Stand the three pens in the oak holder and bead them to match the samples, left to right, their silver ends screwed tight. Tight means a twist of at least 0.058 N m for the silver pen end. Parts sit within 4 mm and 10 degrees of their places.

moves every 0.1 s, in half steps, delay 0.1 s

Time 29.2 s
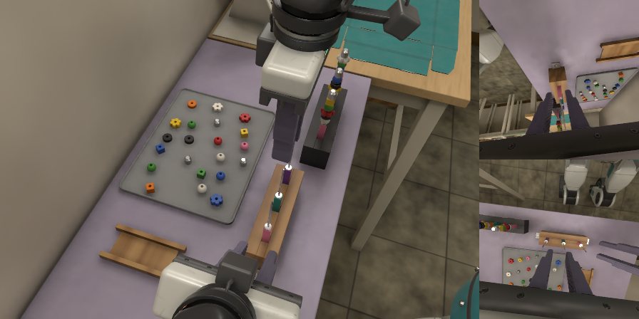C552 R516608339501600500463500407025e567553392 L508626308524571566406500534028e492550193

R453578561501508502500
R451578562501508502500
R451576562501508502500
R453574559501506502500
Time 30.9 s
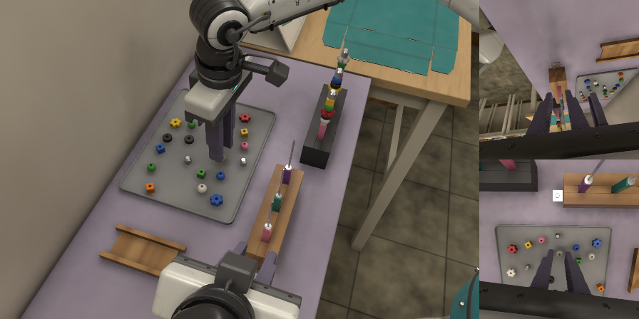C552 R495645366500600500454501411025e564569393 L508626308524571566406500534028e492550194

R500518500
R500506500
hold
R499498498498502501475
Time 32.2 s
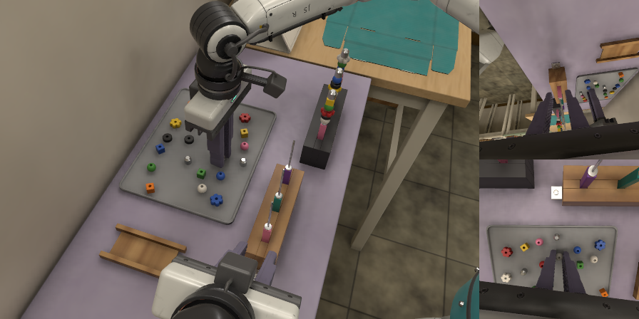C552 R495650365500600500454500411014e564571393 L508626308524571566406500534028e492550194

R511442474500498500500
R522430452500496500500
R527426434500494500500
R530430425499494498500
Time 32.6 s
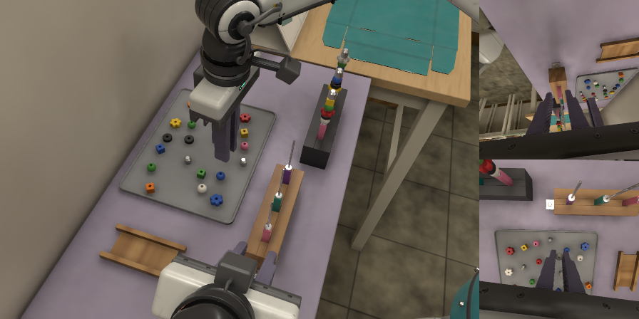C552 R498636358499600500456500410014e565566393 L508626308524571566406501534028e492550194

R531434420499492498500
R533434420499492498500
R533434420499492498500
R533434420499492498500
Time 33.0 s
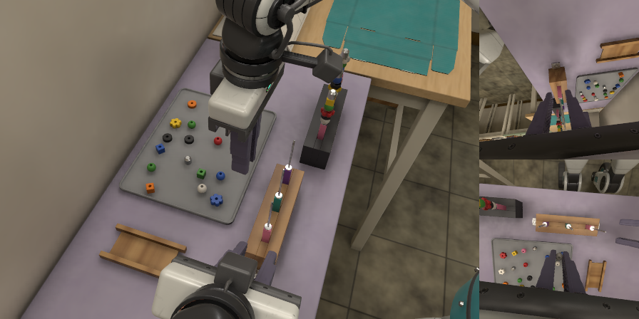C552 R505621341499600501461500408014e562560391 L508626308524571566406501534028e492550194

R532434422499494498500
R529438427498496499500e473458470
R521454444498496499500
R515472465
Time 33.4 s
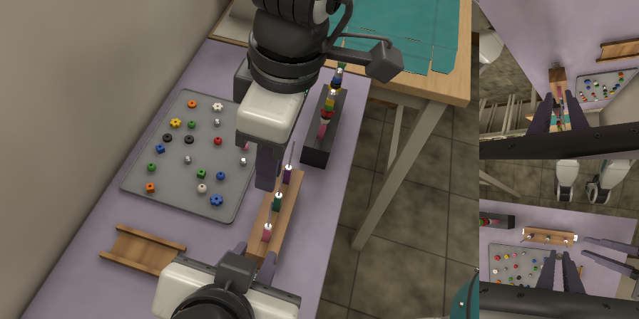C552 R512607324500600500465500406014e555552385 L508626308524571566406501534028e492550194

R508488483
R501496496500500500500
R500500500
hold
R500504500
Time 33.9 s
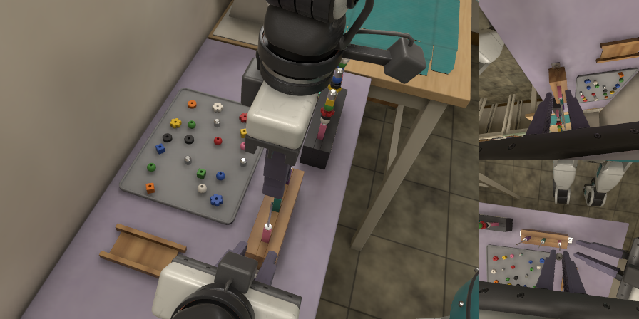C552 R513604321500600500465500406014e553549383 L508626308524571566406500534028e492550193

R498516499
R498528499
R499536498
R500538500
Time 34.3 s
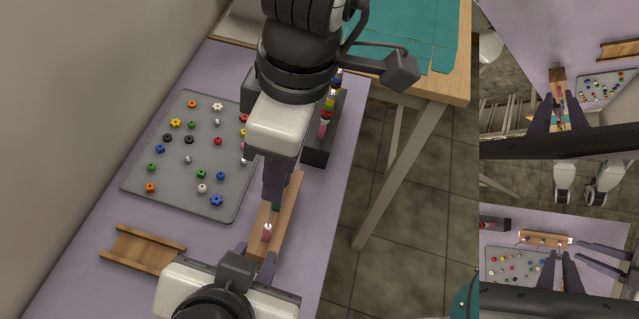C552 R513608321500600500465500406014e553551383 L508626308524571566406500534028e492550193

R500538500
R500538500
R500552500
R500564500
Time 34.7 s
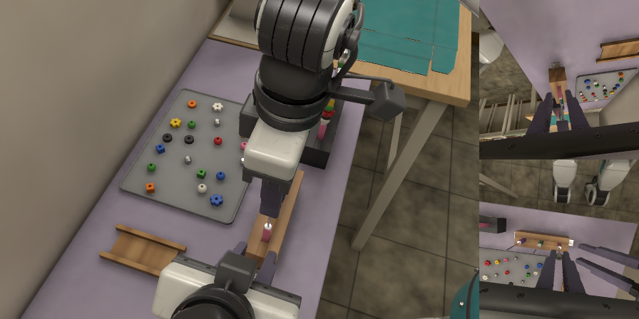C552 R513616321500600500466500406014e552555384 L508626308524571566406500534028e492550193

R500556500
R500540500e501512504
R500520500
hold
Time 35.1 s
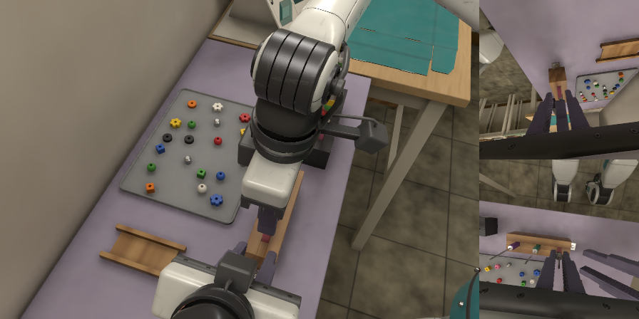C552 R513627321500600500465500406014e552560385 L508626308524571566406500534028e492550193

hold
hold
R500500500500500500515
R500500500500500500510
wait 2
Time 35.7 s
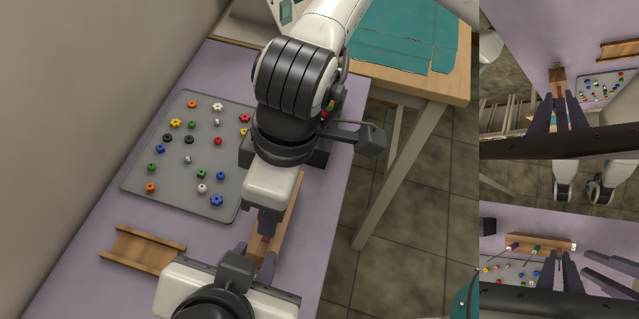C552 R513629321500600500465500406014e552560385 L508626308524571566406500534028e492550194

hold
hold
R496500501
R483500507
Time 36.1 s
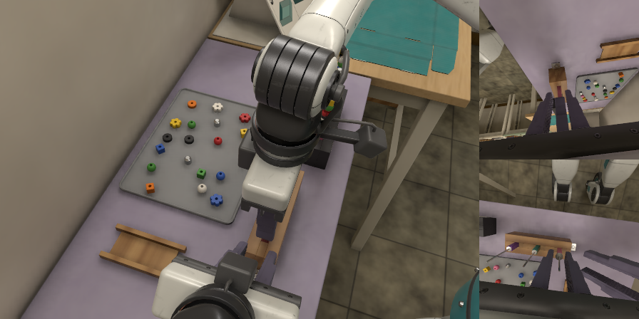C552 R513629321500600500465500406024e552560385 L508626308524571566406500534028e492550194

R467500516500500500503
R448506536500506500500
R436512560500514500500
R442518581500522500500
